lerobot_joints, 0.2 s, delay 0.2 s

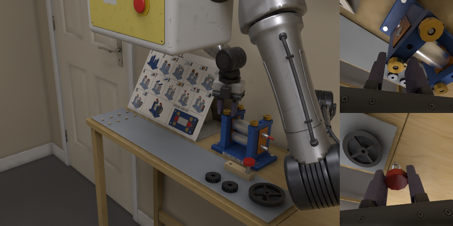R joints -14 33 -21 123 25 -95 4, 273 -261 138, 0 1 -100, 50 -87 0, 34. L joints 64 28 -109 107 57 -69 -66, 372 83 157, -1 0 -100, 42 -91 0, 34. Torso joints 626. Base. Camera -568 -680 668, 61 68 -40, 75 -67 1
{"right_j1.pos": -13.8, "right_j2.pos": 33.3, "right_j3.pos": -20.6, "right_j4.pos": 123.2, "right_j5.pos": 24.8, "right_j6.pos": -95.4, "right_j7.pos": 3.7, "right_grip.pos": 36, "left_j1.pos": 63.7, "left_j2.pos": 27.6, "left_j3.pos": -109.2, "left_j4.pos": 107.0, "left_j5.pos": 56.7, "left_j6.pos": -69.2, "left_j7.pos": -65.8, "left_grip.pos": 36, "t1.pos": 625.8, "forward.pos": 0.0, "left.pos": 0.0, "turn_left.pos": 0.0}

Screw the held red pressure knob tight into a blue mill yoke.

{"right_j1.pos": -8.6, "right_j2.pos": 30.6, "right_j3.pos": -22.8, "right_j4.pos": 127.0, "right_j5.pos": 25.0, "right_j6.pos": -103.8, "right_j7.pos": 6.5, "right_grip.pos": 0, "left_j1.pos": 65.4, "left_j2.pos": 33.2, "left_j3.pos": -108.1, "left_j4.pos": 113.9, "left_j5.pos": 57.1, "left_j6.pos": -71.5, "left_j7.pos": -61.6, "left_grip.pos": 36, "t1.pos": 625.7, "forward.pos": 0.0, "left.pos": 0.0, "turn_left.pos": 0.0}
